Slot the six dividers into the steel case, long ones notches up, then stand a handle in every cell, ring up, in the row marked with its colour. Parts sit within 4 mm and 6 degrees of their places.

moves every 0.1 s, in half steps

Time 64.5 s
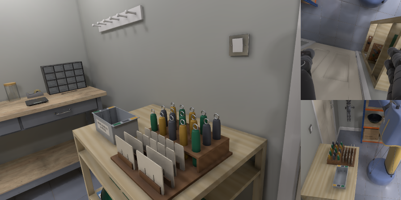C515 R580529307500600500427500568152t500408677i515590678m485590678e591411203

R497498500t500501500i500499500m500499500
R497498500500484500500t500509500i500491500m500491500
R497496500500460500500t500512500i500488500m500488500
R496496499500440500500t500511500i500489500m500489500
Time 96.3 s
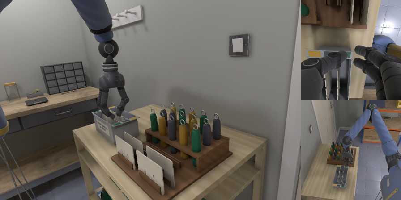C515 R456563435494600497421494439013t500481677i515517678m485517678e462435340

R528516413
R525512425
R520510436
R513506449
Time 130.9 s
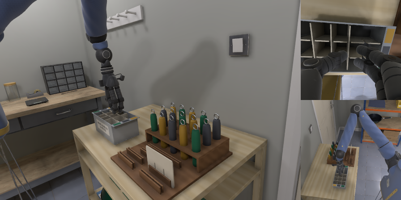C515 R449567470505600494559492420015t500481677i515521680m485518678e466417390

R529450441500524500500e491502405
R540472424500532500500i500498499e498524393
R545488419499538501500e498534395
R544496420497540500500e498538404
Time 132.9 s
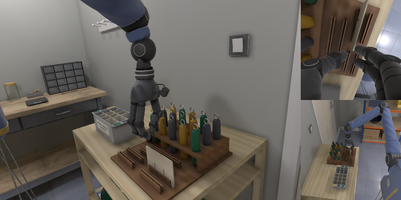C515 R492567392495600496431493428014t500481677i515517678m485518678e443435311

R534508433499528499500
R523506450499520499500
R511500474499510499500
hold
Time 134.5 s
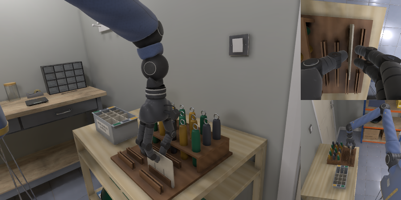C515 R497578381494600496421493439014t500481677i515517678m485518678e442440308

Rt500505500i500495500m500495500
Rt500506500i500494500
Rt500506500m500494500
Rt500506500i500494500m500494500
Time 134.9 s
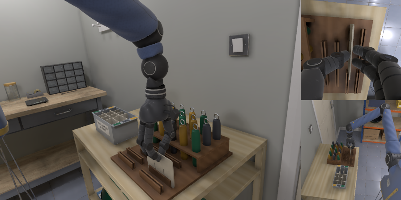C515 R497578381494600496421493439002t500487677i515512678m485512678e442440308

Rt500505500i500494500m500494500
Rt500502499i500498499m500499499
Rt500509495i500493496m500494496
Rt500518490i500487493m500487493
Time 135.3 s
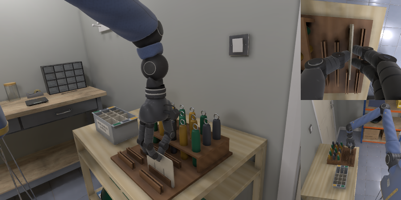C515 R497578381494600496421493439000t500489676i515510678m485511678e442440308

Rt500523488i500483492m500483492
R497494500i500483492
R497476500t500521489
R496454501
R493430504500498500500
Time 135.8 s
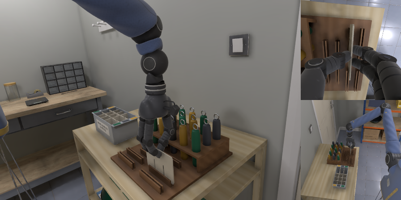C515 R498574381494600496421493439000t500491676i515510678m485510677e441437308

R489416514500494500500
R479422536500484500500
R467436557499474501500
R462458569499468501500
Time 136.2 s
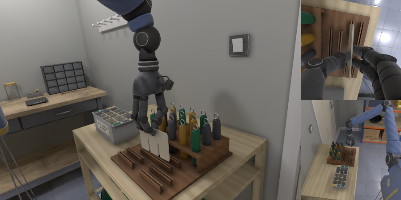C515 R495559386495600496426494433000t500491676i515510678m485510677e438429310

R462474571500464500500
R462486569500464500500
R462490566501464501500
R463492564501464501500
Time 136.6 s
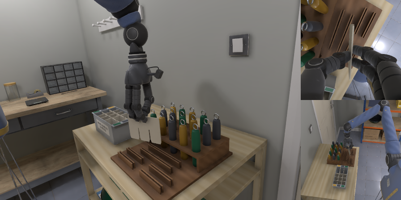C515 R486554403497600494449493414000t500491676i515510678m485510677e443426318

R464492563501464501500
R464492560500464500500
R464492560500464500500
R467492560501464501500
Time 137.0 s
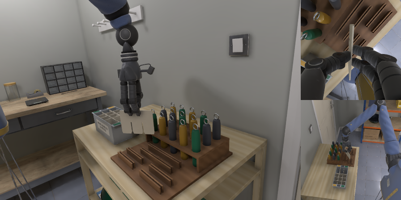C515 R479553416499600492475492404000t500491676i515510678m485510677e448421329

R467492560501464501500
R466492559501464501500
R466492559503464500500
R464492557503464500500
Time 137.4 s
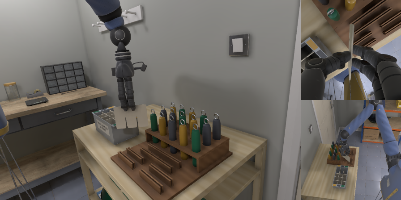C515 R472552429501600492502492400000t500491676i515510678m485510677e451414342

R466490559501464501500
R466490561500464500500
R464492563500464500500
R463492564501464501500
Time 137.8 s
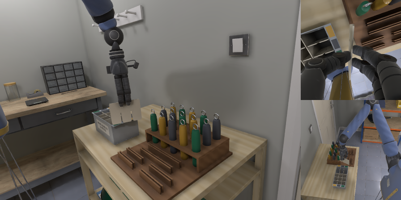C515 R466551443503600492529491405000t500491676i515510678m485510677e453407357

R462492566501464501500
R460492567503466500500
R460492567503468500500e514502552
R467492557501472501500e523522534
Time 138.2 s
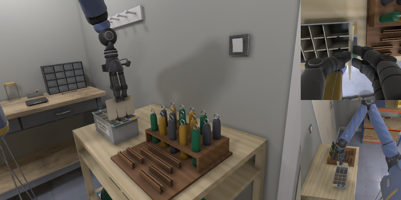C515 R458550457505600493553492415000t500491676i515510678m485510677e454403372

R477494541501480501500e520520522
R486496520e510510510
R492496506
hold
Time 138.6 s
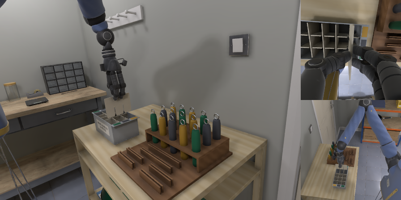C515 R455550463505600494560492421000t500491676i515510678m485510677e456404376

hold
R496508501
R494520503
R496526501500502500500
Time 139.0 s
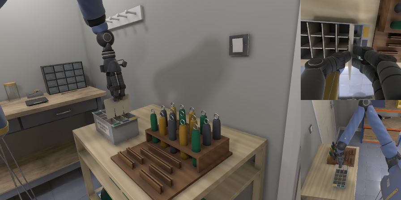C515 R455552463504600494560492420000t500491676i515510678m485510677e457405378

R496526499
R496528499
R497532500
R497542500
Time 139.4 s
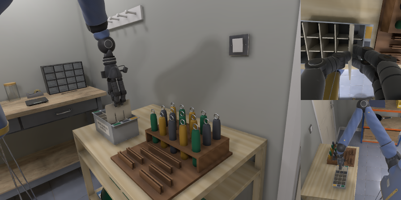C515 R455559463504600494559493420000t500491676i515510678m485510677e460409381

R497550500
R497554500
R497550500
R497540500e521534512
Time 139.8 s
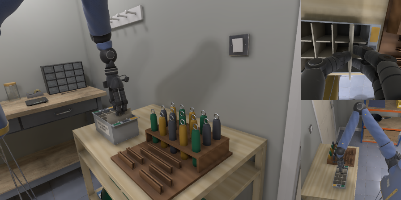C515 R455571463504600494559492420000t500491676i515510678m485510677e464414386

R497528500t500515492i500487494m500488495e517528508
R497512500t500505497i500495498m500496498e509516503
Rt500499500i500501500m500501500e504510496
Rt500498500i500503500m500502500
